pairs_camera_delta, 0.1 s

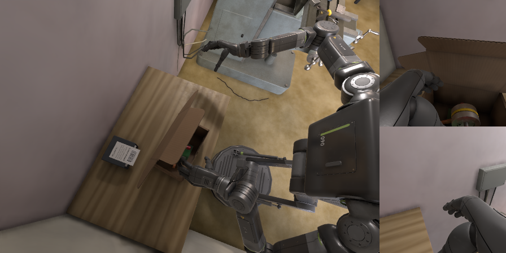R 98 -323 823, -68 45 58, -47 -87 12, 96, tips 15 -12 123, 21 106 124, 4 106 125, -13 107 122, -28 104 102. L 17 125 662, -25 -36 90, 96 4 28, 90, tips 15 6 124, 21 -99 125, 4 -99 125, -12 -100 121, -27 -99 105. Base. Camera 869, 10 -33 -94

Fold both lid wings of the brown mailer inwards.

R: position x=-20 y=+36 z=-6 rotation rx=-3.5 ry=-4.3 rz=+2.0 thumb thumb_x=+0 thumb_y=+1 thumb_z=+0 index index_x=+0 index_y=+0 index_z=+0 middle middle_x=+0 middle_y=+0 middle_z=+0 little little_x=+0 little_y=+0 little_z=+0 | L: position x=-33 y=+42 z=-12 rotation rx=+5.4 ry=-0.5 rz=-4.9 grip=+1 thumb thumb_x=+0 thumb_y=+0 thumb_z=+0 index index_x=+0 index_y=-1 index_z=+0 middle middle_x=+0 middle_y=+0 middle_z=+0 ring ring_x=+0 ring_y=+0 ring_z=+0 little little_x=+0 little_y=+0 little_z=+0 | base forward=+0 left=+0 turn_left=+0.0
